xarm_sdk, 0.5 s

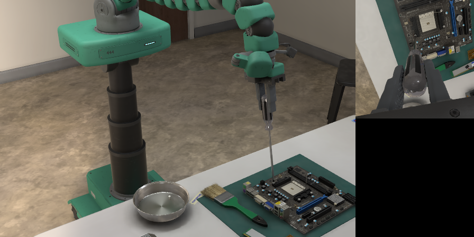R 833 59 237, 20 1 -98, 98 2 20, 27. Camera 1759 -755 846, -77 44 -46, 52 85 -4
arm.set_servo_cartesian([833.3, 59.4, 236.8, 168.7, -0.2, 91.5])
arm.set_gripper_position(209)

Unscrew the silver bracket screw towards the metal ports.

arm.set_servo_cartesian([831.7, 56.9, 234.5, 174.4, 10.0, 153.9])
arm.set_gripper_position(4)
